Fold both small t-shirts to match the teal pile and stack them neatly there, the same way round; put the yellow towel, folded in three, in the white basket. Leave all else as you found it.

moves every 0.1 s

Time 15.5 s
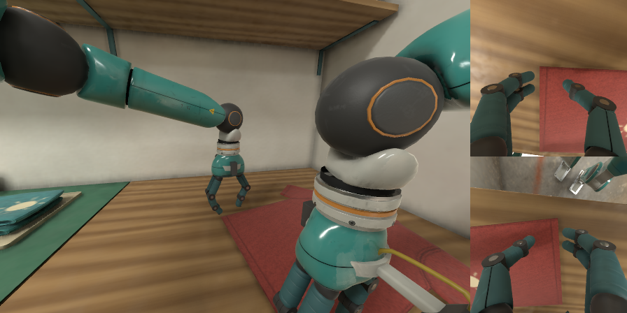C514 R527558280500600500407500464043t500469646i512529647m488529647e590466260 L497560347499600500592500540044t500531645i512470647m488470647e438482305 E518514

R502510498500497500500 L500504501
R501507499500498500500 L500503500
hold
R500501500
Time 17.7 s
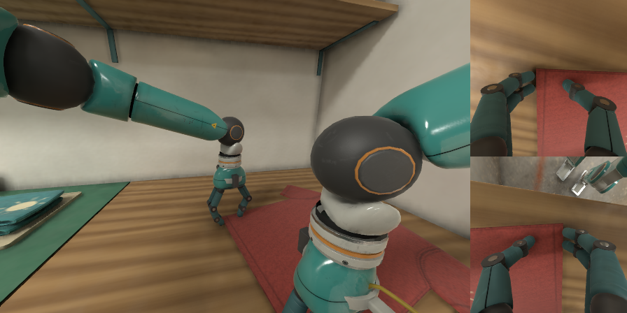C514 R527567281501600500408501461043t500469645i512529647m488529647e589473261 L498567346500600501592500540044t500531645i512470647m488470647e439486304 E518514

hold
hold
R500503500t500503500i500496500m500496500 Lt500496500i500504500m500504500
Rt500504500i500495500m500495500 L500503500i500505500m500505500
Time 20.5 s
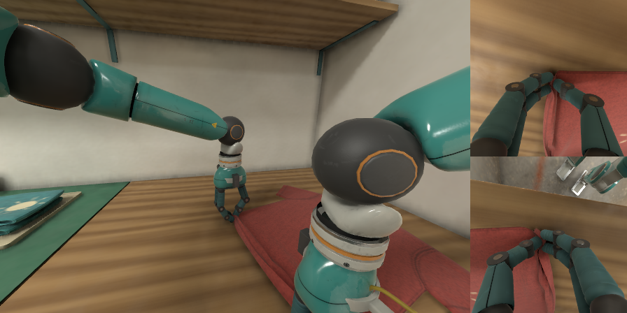C514 R527567281500600500408500460000t500482642i512496643m488495643e589473260 L498567346500600501592499540000t500515645i512499646m488498647e440486305 E518514

R499498500i500485492 L497499499
R497492499t500519492 L496494498
R497488499i500485492m500486492 L496489498
R497486499t500520492 L497486498
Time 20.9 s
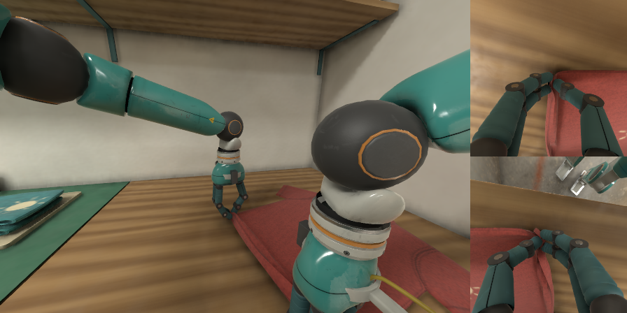C514 R526563281500600500408500460000t500482643i512495644m488494643e589471260 L497563345500600501592500540000t500515645i512499646m488498647e438484305 E518514

R497487499t500520491 L497486498
R496487499e497489501 L497487498
R496487499t500521491 L496487499
R496487499 L496488498
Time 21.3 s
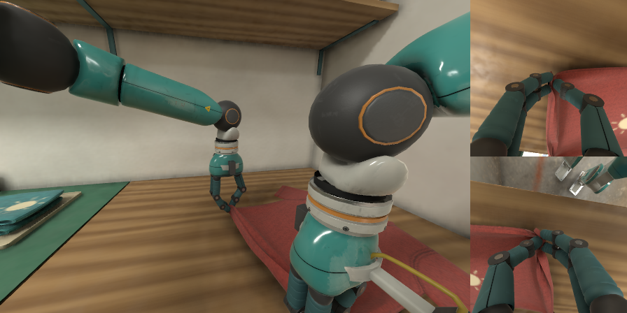C514 R525557281500600500408500460000t500482643i512495644m488494644e589467260 L495557345500600501592500540000t500515645i512499646m488498647e435480305 E518514

R498491500 L497491498
R499497500
hold
hold
hold
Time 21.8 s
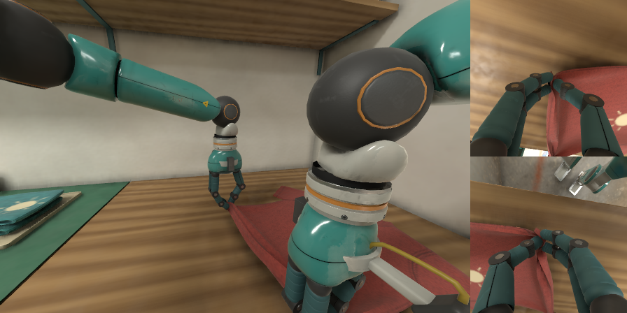C514 R524556281500600500408500460000t500482643i512495644m488495644e589465260 L495556344500600500592500540000t500515645i512499646m488498647e434479305 E518514

hold
hold
L500502500
hold
L500501500
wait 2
R499496500 L499496500501500500500
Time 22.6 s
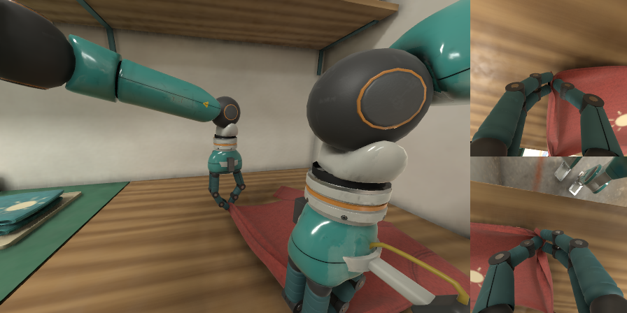C514 R524556281500600500408500460000t500482643i512495644m488495644e589465260 L495556344500600500592500540000t500515645i512499646m488498647e434479305 E518514

R498491499500501501500 L499491500502500500500
R496485499500501502500 L498485500503500501500
R495480500499501503500 L497480499504501501500
R495475500499502504500 L496475499505502502500
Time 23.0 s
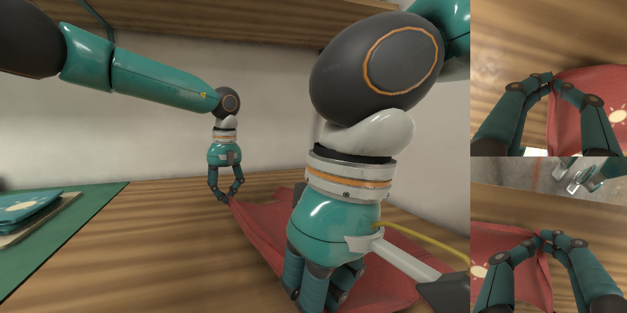C514 R523550281497600500408497461000t500482643i512495644m488495644e590462259 L494550344499600505592499539000t500515645i512499646m488498647e431475305 E518514

R494472499499502505500 L496472500506501502500
R493470499500502505500 L496470499506501502500
R492470500500501505500e505484493 L496470499506502502500
R493470500499501505500e504484493 L496470500505502502500
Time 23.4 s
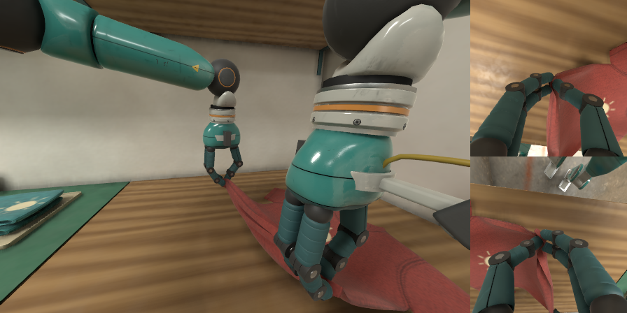C514 R520537280490599500407490463000t500482643i512495644m488495644e593456256 L492537344496599514593498537000t500514645i512499646m488499646e428467304 E518514

R493470500499502505500 L496470500505502502500
R493470500499502505500 L497471499506502501500
R492470499499502505500 L496470500507501501500
R492470499499502505500 L496470500506501502500
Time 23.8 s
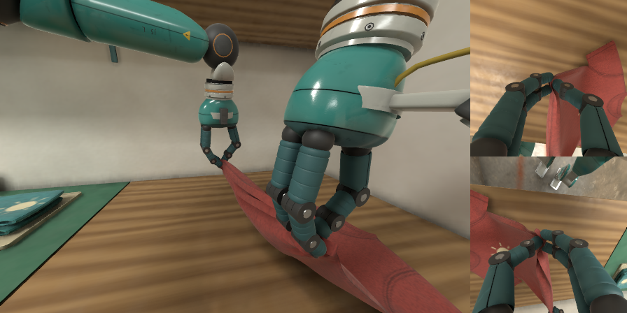C514 R516524280482598499408483466000t500482643i512495644m488495644e594451254 L491524344495597523594497534000t500514645i512499646m488499646e424460303 E518514

R492470500500501505500 L496470500506502502500
R493470500500501505500 L497470500506502502500
R493470500499502505500e501487494 L496470500506501502500e496481495
R492470500499502505500 L496470499506501502500
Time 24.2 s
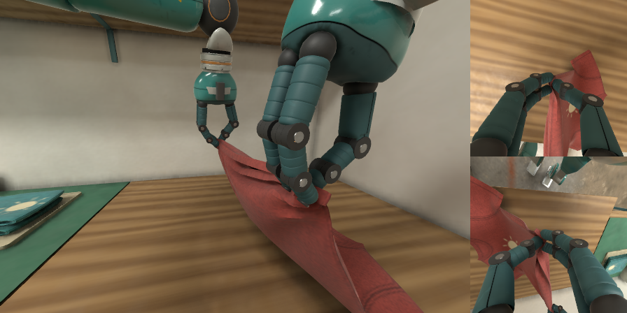C514 R513511280475597499408476468000t500482643i512495644m488495644e596447251 L489511345492594532595497532000t500514645i512499646m488499646e423452301 E518514

R492470499499502505500 L496470499507502503500
R492470500499502506500 L496470500508502503500t500475486i500517490
R492470500499501506500 L497470500508501503500
R492470500499501506500 L497470500508501503500
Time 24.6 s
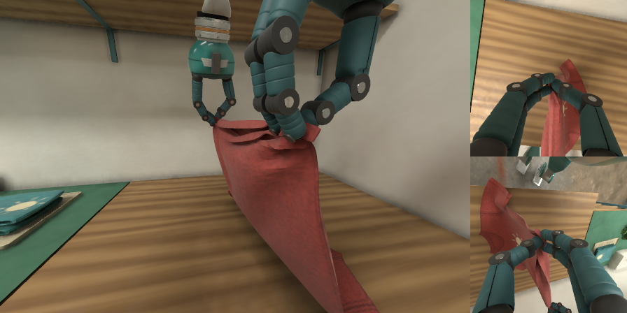C514 R509498280467594498410468470000t500482643i512495644m488495644e596443249 L487498345490590543596497529000t500513645i512502645m488499646e421446299 E518514

R492470500499502506500e500490495 L496470500508502503500
R492470500499502506500e500490495 L496470500508502503500
R491471500499502506500e499492497 L496471499508501503500
R492471500499502506500e499493497 L497471500507501503500
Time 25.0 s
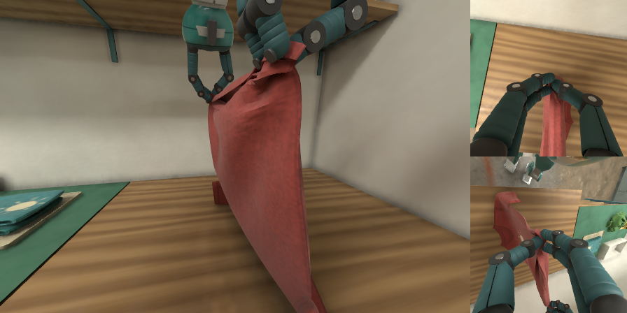C514 R505485279459591498412460473000t500482643i512495644m488495644e596439248 L486485345487584553596498526000t500513645i512502645m488499646e420440296 E518514

R492470500499501506500e498493497 L496471501507501503500
R492469499499501506500 L496469500508502502500
R491471499498502506500 L496471499508502503500
R491471500499502506500 L497472500508501503500
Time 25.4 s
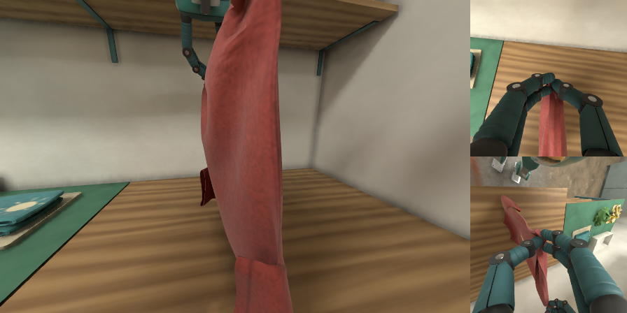C514 R502472279451587497416452476000t500482643i512495644m488495644e595437247 L484472345485576563597499524000t500513645i512502645m488499646e419435293 E518514

R491471500499502506500 L497472501508501503500
R492474500499501505500 L497474500507501503500
R493479500499501504500e497493498 L498478500506501502500
R495484500499501504500 L498483500505501501500
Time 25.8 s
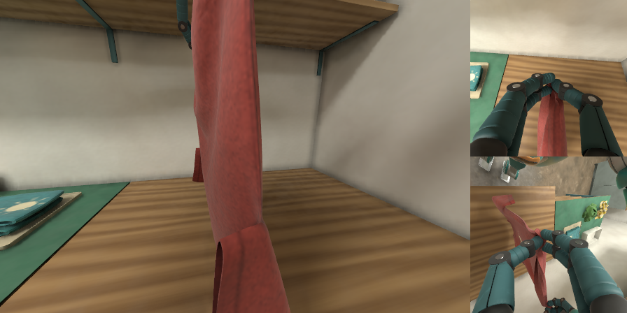C514 R498461279445583497419445478000t500483643i512495644m488495644e593434246 L483461345484569571597500523000t500513645i512502645m488499646e419431291 E518514

R497488500500501503500 L498488500503501501500
R498494500 L499494500
L500498500501500500500
R500500500
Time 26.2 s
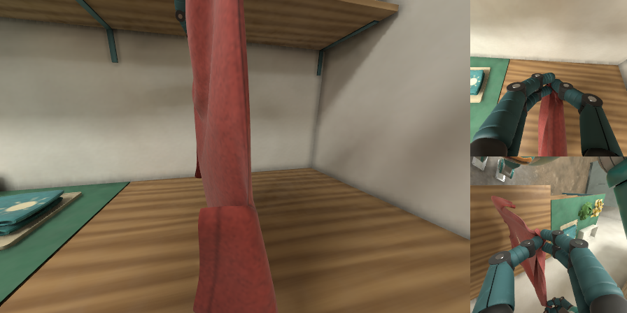C514 R497458279442582498420443479000t500483643i512495644m488495644e593433246 L482458345484567573598500522000t500513645i512502645m488500646e418430290 E518514

hold
hold
hold
hold
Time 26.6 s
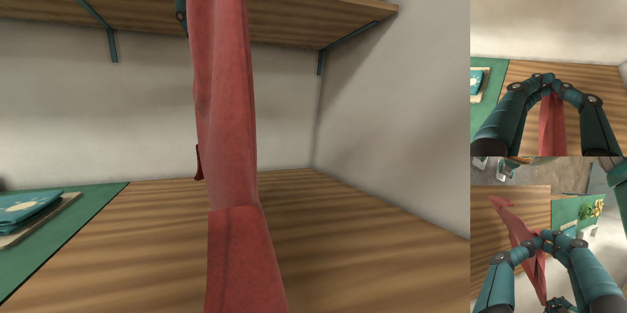C514 R497457279442582498420443479000t500483643i512495644m488495644e593433246 L482458345484566573598500522000t500513645i512502645m488500646e418430290 E518514

B499501500
B499503500
B498505500
B498507500
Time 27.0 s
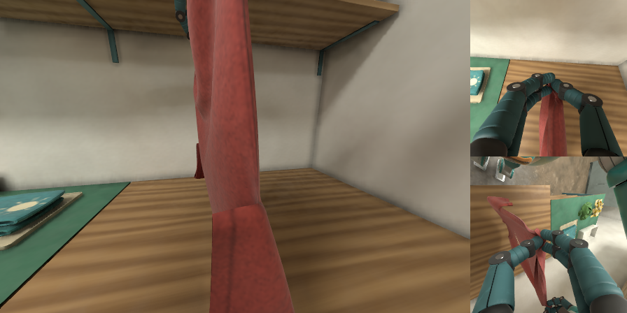C514 R497458279442582498420443479000t500483643i512495644m488495644e593433246 L482458345484566573598500522000t500513645i512502645m488500646e418430290 E517514

B497508500
B497509500
B496509500
B496509500
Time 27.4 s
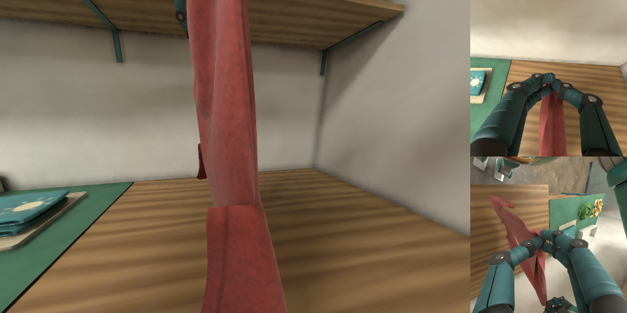C514 R497458279442582498420443479000t500483643i512495644m488495644e593433246 L482458345484566573598500522000t500513645i512502645m488500646e418430290 E518514

B496509500
B497508500
B498507500
B498506500
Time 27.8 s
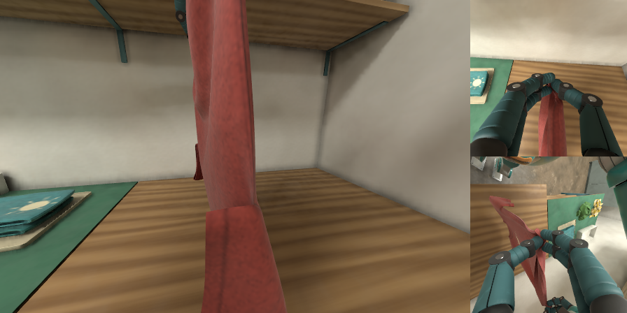C514 R497458279443582498420443479000t500483643i512495644m488495644e593433246 L482458345484566573598500522000t500513645i512502645m488500646e419430290 E518514

B498504500
hold
hold
hold
